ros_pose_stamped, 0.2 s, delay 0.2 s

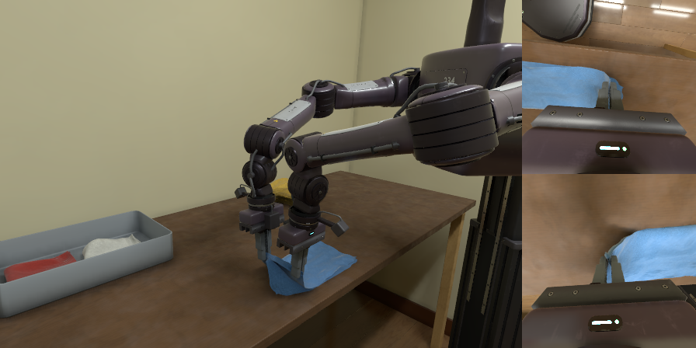R 541 6 867, -7 6 -100, -77 -63 2, 8. L 472 90 867, 4 -8 -100, 77 63 -2, 2. Base. Camera 618 780 1271, -8 -97 -25, -100 8 2
right_pose: {position: {x: 0.5412, y: 0.0059, z: 0.8673}, orientation: {x: -0.902, y: 0.428, z: 0.045, w: 0.012}}
right_gripper: {position: 0.0076}
left_pose: {position: {x: 0.4720, y: 0.0899, z: 0.8667}, orientation: {x: 0.428, y: 0.903, z: -0.029, w: 0.037}}
left_gripper: {position: 0.0024}
base: {forward: 0.0000, left: 0.0000, turn_left: 0.000}

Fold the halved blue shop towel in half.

right_pose: {position: {x: 0.5200, y: -0.0122, z: 0.8984}, orientation: {x: -0.903, y: 0.428, z: 0.041, w: 0.029}}
right_gripper: {position: 0.0066}
left_pose: {position: {x: 0.4517, y: 0.0721, z: 0.8972}, orientation: {x: 0.429, y: 0.902, z: -0.010, w: 0.050}}
left_gripper: {position: 0.0000}
